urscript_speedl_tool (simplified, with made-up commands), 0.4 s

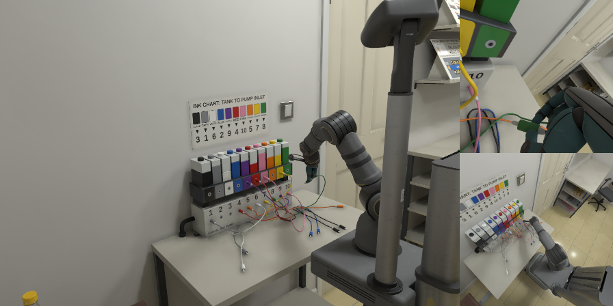R 330 534 1407, -8 100 2, 52 2 85, 2, tips 14 27 91, 16 46 93, 5 38 53. Base. Camera 696, -1 26 96, 100 5 0

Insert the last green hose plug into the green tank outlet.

speedl(in_tool([0.121, 0.020, -0.013, -0.29, 0.97, 0.64]), a=5)
rq_move(255)
set_thumb([0.000, 0.000, 0.000])
set_index([0.000, 0.000, 0.000])
set_middle([0.000, 0.000, 0.000])
set_base([0.000, 0.000, 0.000])
